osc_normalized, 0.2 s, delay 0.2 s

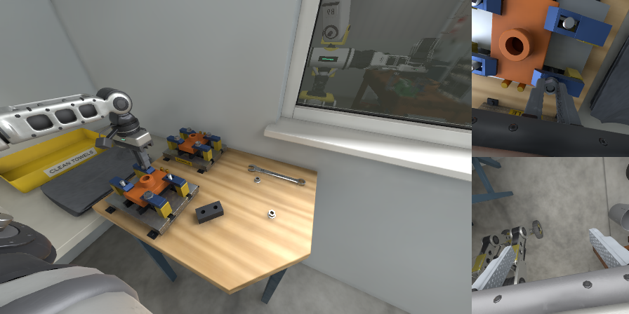R 269 -419 206, 0 0 -100, -7 -100 0, 110. L 354 499 110, 0 0 -100, -5 100 0, 18. Base. Camera 118 37 455, 71 34 -61, 43 -90 0

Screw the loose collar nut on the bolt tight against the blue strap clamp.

[0.000, 0.000, 0.000, 0.000, 0.000, 0.000, -1.00, 0.002, -0.001, -0.008, -0.001, 0.000, 0.218, 0.38, 0.000, 0.000, 0.000]
